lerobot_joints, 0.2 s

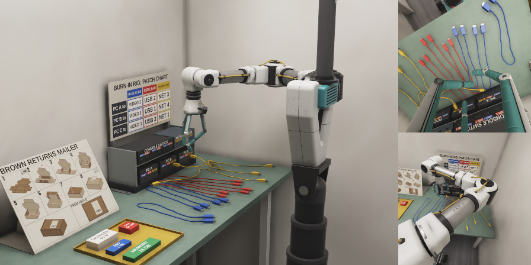R joints 90 44 -88 112 89 -92 34, 553 -159 197, 0 0 -100, 83 55 0, 73, tips 0 22 186, 24 14 200, -68 39 201. Torso joints 417. Base. Camera -510 1583 781, 50 -83 -25, -86 -51 0
{"j1.pos": 89.6, "j2.pos": 43.9, "j3.pos": -88.1, "j4.pos": 111.7, "j5.pos": 89.4, "j6.pos": -91.6, "j7.pos": 34.4, "grip.pos": 41, "thumb_x.pos": 0.0, "thumb_y.pos": 21.5, "thumb_z.pos": 185.5, "index_x.pos": 24.5, "index_y.pos": 14.2, "index_z.pos": 199.5, "middle_x.pos": -67.8, "middle_y.pos": 39.0, "middle_z.pos": 201.5, "t1.pos": 416.8, "forward.pos": 0.0, "left.pos": 0.0, "turn_left.pos": 0.0}

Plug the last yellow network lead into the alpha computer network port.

{"j1.pos": 89.7, "j2.pos": 43.9, "j3.pos": -88.2, "j4.pos": 111.7, "j5.pos": 89.4, "j6.pos": -91.6, "j7.pos": 34.4, "grip.pos": 45, "thumb_x.pos": 0.0, "thumb_y.pos": 21.6, "thumb_z.pos": 185.5, "index_x.pos": 24.6, "index_y.pos": 14.2, "index_z.pos": 199.4, "middle_x.pos": -77.3, "middle_y.pos": 44.5, "middle_z.pos": 200.6, "t1.pos": 416.8, "forward.pos": 0.2, "left.pos": 0.0, "turn_left.pos": 0.0}
